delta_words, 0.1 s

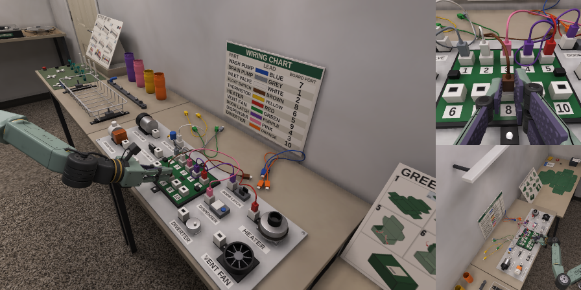R -157 526 606, 68 48 55, 63 0 -78, 15. Base. Camera 1450, 2 57 82, 100 -3 0

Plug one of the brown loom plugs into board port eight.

R right 1 down 1 away 1 tipnear 1 tipleft 1 open 11 B500500500
